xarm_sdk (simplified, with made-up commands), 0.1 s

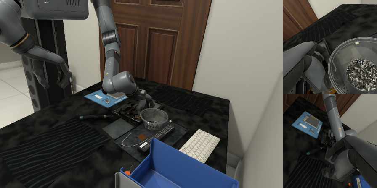R 342 -204 721, 1 0 -100, 21 98 1, 27, tips 17 25 124, 26 69 125, 6 69 125, -15 69 121. L 519 123 516, 20 1 -98, 2 -100 0, 6, tips 17 -29 107, 25 -60 109, 6 -44 69, -13 -41 62. Base. Camera 883 -468 960, -50 74 -44, 81 59 7
right.set_servo_cartesian([341.6, -204.0, 721.0, 179.7, 0.4, 167.6])
right.set_gripper_position(240)
right.move_thumb(16.9, 25.2, 123.6)
right.move_index(25.5, 68.9, 124.8)
right.move_middle(5.6, 68.6, 124.9)
right.move_ring(-14.5, 68.8, 121.0)
left.set_servo_cartesian([519.2, 122.8, 516.5, -179.9, -11.6, 1.1])
left.set_gripper_position(52)
left.move_thumb(17.1, -29.5, 107.2)
left.move_index(25.1, -59.8, 108.7)
left.move_middle(5.6, -43.9, 68.9)
left.move_ring(-13.3, -41.1, 61.6)
base.move(0.0, 0.0, 0.0)

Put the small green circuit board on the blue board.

right.set_servo_cartesian([341.6, -203.7, 721.2, 179.7, 0.4, 167.6])
right.set_gripper_position(242)
right.move_thumb(16.8, 25.3, 123.6)
right.move_index(25.1, 69.0, 124.8)
right.move_middle(5.6, 68.6, 124.8)
right.move_ring(-14.4, 69.2, 120.9)
left.set_servo_cartesian([519.0, 123.8, 519.6, -179.8, -11.6, 1.1])
left.set_gripper_position(28)
left.move_thumb(18.2, -31.0, 106.6)
left.move_index(25.1, -57.7, 107.6)
left.move_middle(5.6, -43.9, 69.1)
left.move_ring(-13.2, -41.3, 61.6)
base.move(0.1, 0.0, 0.0)
